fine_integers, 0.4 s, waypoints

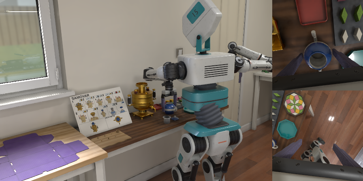R 220 -360 299, 0 0 -100, -85 -53 0, 128. L 509 11 40, 0 0 -100, 27 -96 0, 121. Base. Camera -1276 957 730, 91 -33 -25, -35 -93 -4
22049,-35968,29851,-27441,15223,-8,12800,50854,1079,4032,-31116,-4283,78,12118,0,0,0

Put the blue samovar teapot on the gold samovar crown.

22028,-35952,29849,-27439,15223,-11,12800,50812,1045,4071,-31131,-4285,68,8118,-1,-2,-2
